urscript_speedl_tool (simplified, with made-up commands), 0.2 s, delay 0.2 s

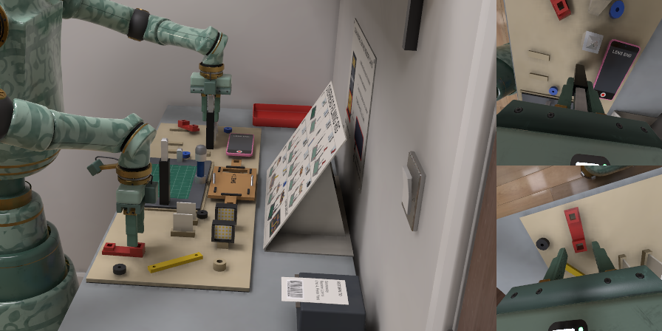R -201 683 1228, 0 100 0, 7 0 100, 47. L -79 635 1831, 0 100 0, 100 0 -4, 21. Base. Camera 741, 2 39 92, 100 -4 0

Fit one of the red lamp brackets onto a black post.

right: speedl(in_tool([0.000, 0.000, 0.000, 0.00, 0.00, 0.00]), a=5)
right: rq_move(145)
left: speedl(in_tool([0.000, -0.001, -0.060, 0.00, 0.00, 0.00]), a=5)
left: rq_move(253)
set_base([0.000, 0.000, 0.00])
